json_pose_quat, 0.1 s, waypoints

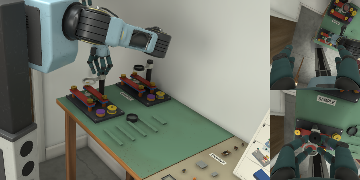R 386 -42 153, 0 0 -100, -14 -99 0, 26, tips 18 -21 131, 19 21 132, -19 12 129, -19 -15 130. L 397 108 438, 0 0 -100, 0 -100 0, 112, tips 19 66 131, 19 -66 131, -19 -66 131, -19 66 131. Base. Camera -737 -825 759, 79 42 -45, 50 -86 8
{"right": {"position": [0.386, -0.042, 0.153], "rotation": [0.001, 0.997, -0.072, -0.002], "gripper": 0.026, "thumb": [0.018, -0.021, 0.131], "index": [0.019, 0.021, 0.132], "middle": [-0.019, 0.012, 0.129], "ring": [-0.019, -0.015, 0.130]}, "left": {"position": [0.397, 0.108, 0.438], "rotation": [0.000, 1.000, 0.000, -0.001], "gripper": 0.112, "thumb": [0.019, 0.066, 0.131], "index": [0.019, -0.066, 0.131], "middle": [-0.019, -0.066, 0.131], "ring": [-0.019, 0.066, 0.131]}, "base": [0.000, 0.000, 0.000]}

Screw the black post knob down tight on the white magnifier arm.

{"right": {"position": [0.399, -0.027, 0.152], "rotation": [0.002, 0.804, -0.595, -0.001], "gripper": 0.011, "thumb": [0.018, -0.013, 0.129], "index": [0.019, 0.006, 0.128], "middle": [-0.019, 0.007, 0.128], "ring": [-0.019, -0.010, 0.128]}, "left": {"position": [0.398, 0.107, 0.438], "rotation": [0.000, 1.000, 0.000, 0.000]}}
